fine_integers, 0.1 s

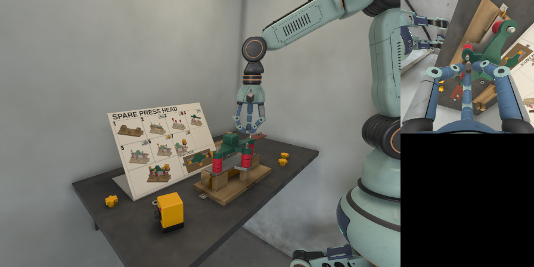R 362 71 214, -1 0 -100, 95 -30 -1, 18, tips 0 -15 146, 17 10 146, -14 8 145. Base. Camera 210 729 391, 44 -85 -29, -89 -46 1
36187,7067,21407,-25324,-18516,102,1752,0,-1497,14555,1699,957,14558,-1384,767,14512,0,0,0

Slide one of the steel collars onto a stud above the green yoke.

36186,7059,20707,-25391,-18507,167,253,0,-883,14234,690,272,14058,-590,457,14113,-1,17,1
